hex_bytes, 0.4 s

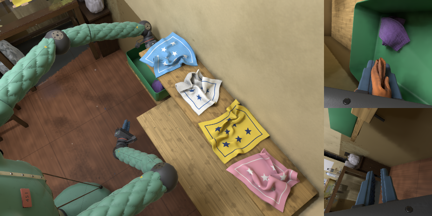R -245 1371 561, 9 20 98, 64 74 -21, 12. L -47 1164 879, 36 61 -70, -29 79 54, 15. Base. Camera 2079, -2 90 43, 100 2 0

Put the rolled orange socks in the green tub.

800800800800800800E3876478FA63800800800E7C800800800
